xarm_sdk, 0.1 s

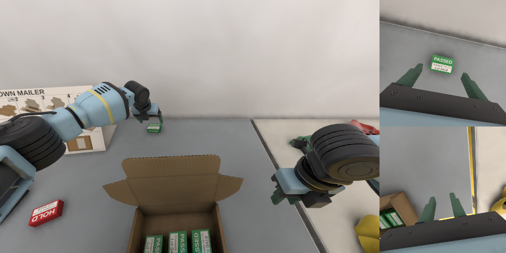R 333 -254 132, 0 0 -100, 0 -100 0, 35. L 725 197 83, 34 -1 -94, -3 -100 0, 95. Base. Head 0 42. Camera 198 0 516, 74 0 -67, 0 -100 0
right.set_servo_cartesian([332.5, -253.7, 131.5, -179.9, 0.1, 0.2])
right.set_gripper_position(267)
left.set_servo_cartesian([725.1, 196.8, 82.8, -179.9, -19.9, -2.0])
left.set_gripper_position(730)
base.move(0.0, 0.0, 0.0)
head.move(-0.1, 41.9)

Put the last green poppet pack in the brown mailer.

right.set_servo_cartesian([332.8, -254.0, 131.2, -179.9, 0.1, 0.1])
left.set_servo_cartesian([739.1, 196.8, 50.8, -179.9, -19.8, -2.5])
base.move(0.2, 0.0, 0.0)
